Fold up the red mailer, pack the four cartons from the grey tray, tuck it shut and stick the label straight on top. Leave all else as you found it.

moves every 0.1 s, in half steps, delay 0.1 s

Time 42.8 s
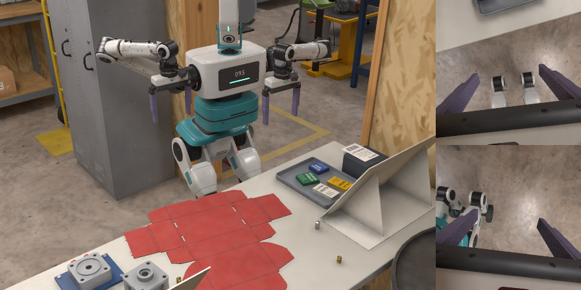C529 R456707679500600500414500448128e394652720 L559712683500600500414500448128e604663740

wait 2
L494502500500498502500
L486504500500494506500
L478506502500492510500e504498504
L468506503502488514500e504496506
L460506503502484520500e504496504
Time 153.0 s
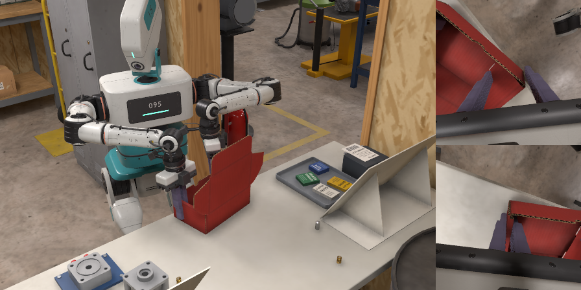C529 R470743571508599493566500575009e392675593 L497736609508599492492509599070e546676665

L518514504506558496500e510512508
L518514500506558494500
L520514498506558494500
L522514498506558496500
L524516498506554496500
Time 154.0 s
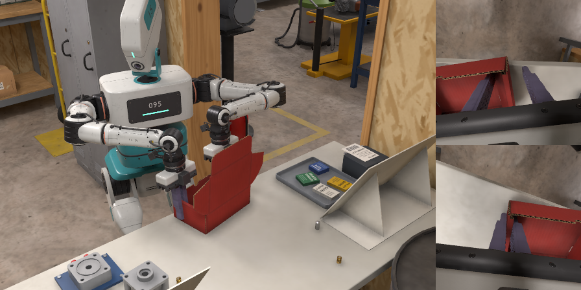C529 R470743571508599493566500575009e392675593 L505742611507599492567501574049e551681670

L506500500502498498469
hold
L506500502
hold
L504502498
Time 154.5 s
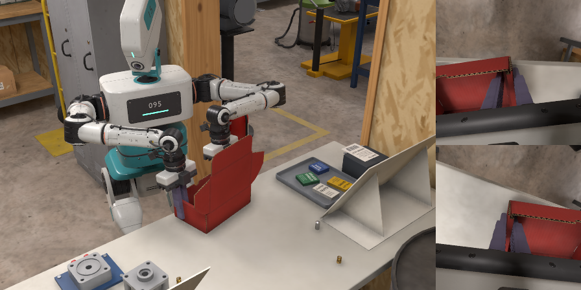C529 R471743571509599493566499575009e392675593 L505742611507599492567501575012e551681670

hold
R492536498 L496502492
L496508492500500500497
L496516490
L494522490
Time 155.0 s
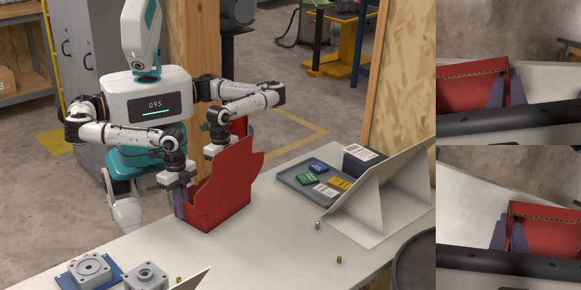C529 R471743571509599493566500575009e392675593 L505742611508599493567499574009e550681670

L494530490
L494538490
L494544488e500510498
L494544488500502502505
hold
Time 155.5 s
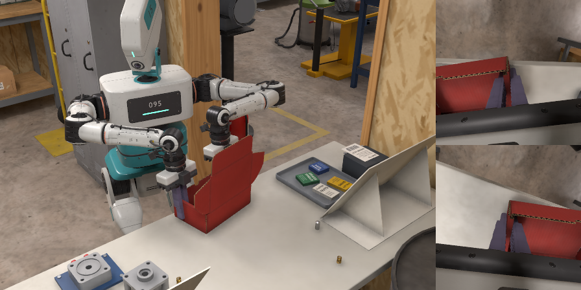C529 R471743571509599493567500575009e392675593 L505742611508599493567499574009e550681670

L494542490500500502500
L492538490500500502506
R494536500 L494534492500500504504
hold
L496522492500500502500
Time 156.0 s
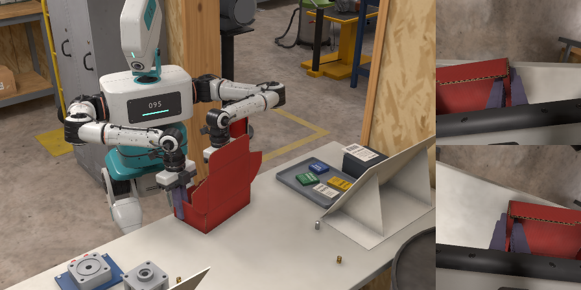C529 R470743571509599492567500575009e392675593 L505745611509599493567500574010e550682670

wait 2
R502524502502500502500 L504514494500502502500
R510512504502504502500 L516506496500506500500
R522508512502510500500 L536502499500512500500
R534504523500514500500 L550500503500516500500
R540502531500518500500 L560500503500518500500
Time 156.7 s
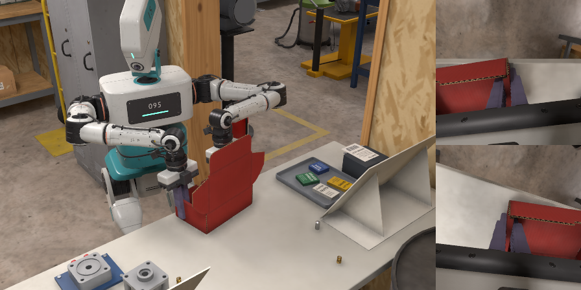C529 R472743572508599492570500572009e394675594 L509745610508599492570500571009e552682672

R543502535500522500500e544490515 L568500503500522500500
R545502537500522500500e546492517 L570500501500522500500
R545504535500522500500e546496519 L568500501500522498500
R540506531500518498500 L558502499500520498500
R532506525500514500521 L544504499500514500521
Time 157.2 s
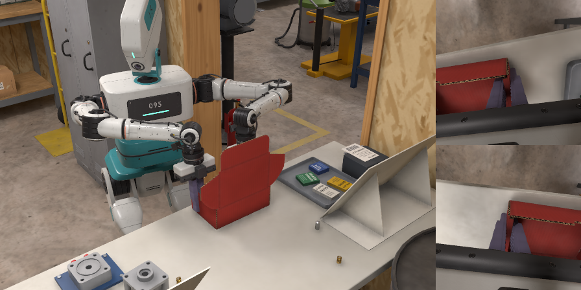C529 R484743581506599491583501556009e406673598 L527745611506599491583500556009e558684683

R518506514 L526504498500508500500
hold
hold
R500502498500500498500
hold
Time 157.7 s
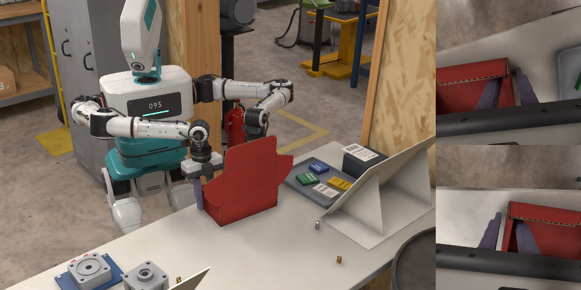C529 R488743585505599490586501550030e410673600 L534745611506599490587500549030e560685686

R500494500 L498494500
R498456504 L498460504
R494416508500502500500 L496424508
R486410504502510500500e494454512 L496416510500498500500e494462500
R476430496506524500500e490462510 L498430508502492500500e496464498
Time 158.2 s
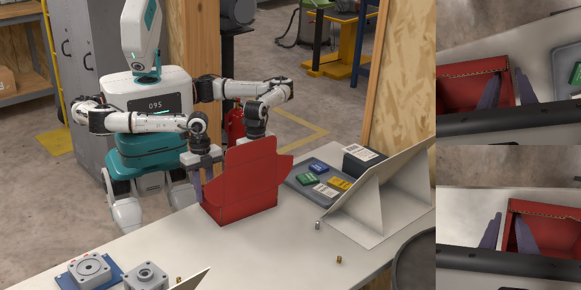C529 R488733586506599490587500550030e409669601 L533736612506599490587500549030e559682686

R460454483512546500500e478480498 L508448510502476502500
R446474473516564500500e468492489 L518464512502458504500
R444486471520568500500e464500485 L528476516502440504500
R448492469522568498495e462506483 L534486519502430506500
R455496465526568494500e456512481 L534492519502428506500
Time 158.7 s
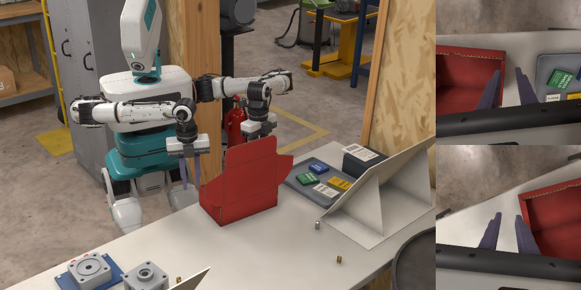C529 R476721581504600500600496505030e402664600 L536723616506600493567501574030e559675688

R459498461530566488500e450520477 L532494519504432506500
R463500455534566485500e444528477 L530494516504434506500
R467500451538566481500e440534479 L528496514502436504500
R473502450538564477500e438538481 L526496514500436502500
R475502450538562475500e434540483 L526496516500434502540
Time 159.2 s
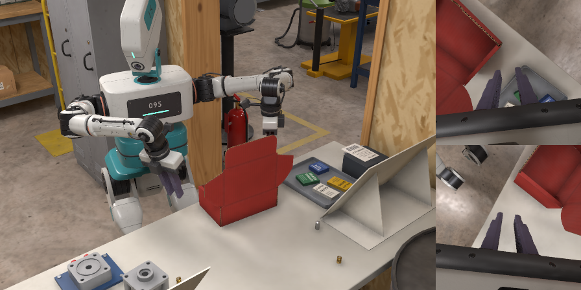C529 R465720569523594524581494442025e388670594 L545720620503600498508502600030e560675692

R475500448538560475500e436540487 L526498516502432504540
R477500448534556477500 L526500516502432504540
R487502468520534486500 L526500516500432502540
R496500490506510494500 L526498516500430502522
L526500518500428502500
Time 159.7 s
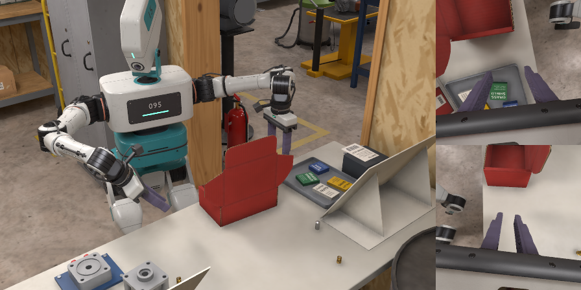C529 R459720556556577531542506409025e372680591 L552720625501600500445501584076e561675696

L524502516500428500500e504496518
L520500516502430500500
L520500516500432500500
L522502516500432500500
L522502516500432500500
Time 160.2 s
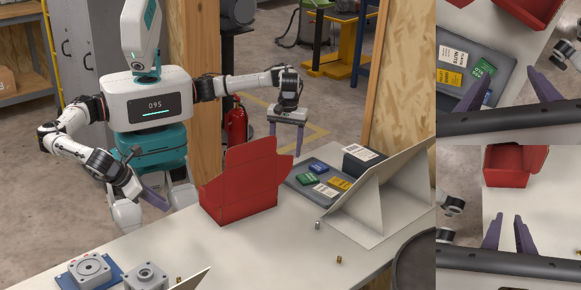C529 R459720556557576531542506409025e372680591 L558720630500600500405500530080e562675701

L522502516500432500500
L520502514500438500500e502498514
L512500508500462500500e500494508
L504500502500488500500
hold
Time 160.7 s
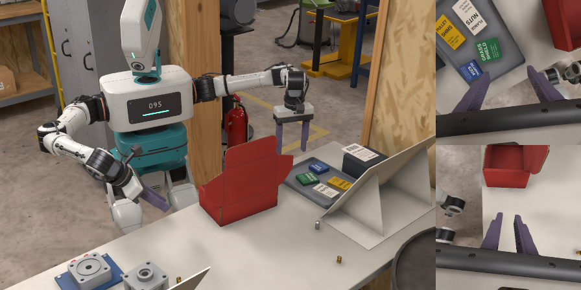C529 R459720556557576531542506409025e372680591 L564720633500600499403500474080e563676705

L500500500
hold
hold
R500498502 L498500500
R498496504 L498498502
R498496504
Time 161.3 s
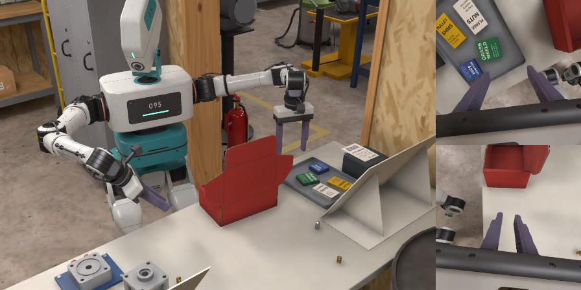C529 R459720557557576531542506409025e371680591 L564720634500600500404500474080e563676705

L500500502
R500500502
hold
hold
R500496500 L500498500
R500488500e502486500 L500488500e500488498
